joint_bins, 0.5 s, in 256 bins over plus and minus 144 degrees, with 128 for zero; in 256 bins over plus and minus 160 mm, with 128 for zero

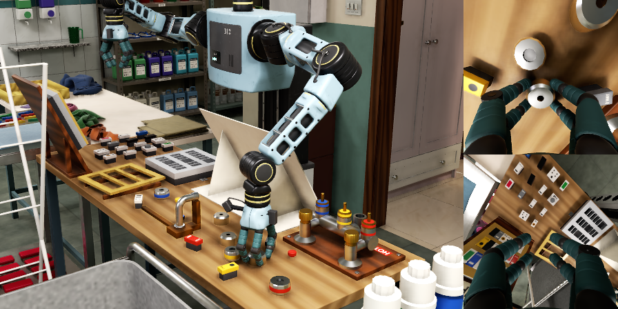R joints 141 100 -117 125 -82 114 74, 321 -400 355, 0 0 -100, -71 71 0, 27, tips 19 -22 131, 19 22 131, -19 22 131, -19 -22 131. L joints 67 88 -110 93 -94 46 -142, 321 511 18, 0 0 -100, -86 -52 0, 27, tips 19 21 131, 19 -22 131, -19 -22 131, -19 22 132. Torso joints 845. Base. Camera 1011 1592 684, -47 -83 -31, -87 50 -1

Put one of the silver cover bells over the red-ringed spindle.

128 128 128 128 128 128 128 62 128 128 128 128 128 128 128 128 128 128 128 128 128 128 128 128 128 128 128 19 128 120 125 128 141 123 128 141 123 128 115 123 128 128 128 128
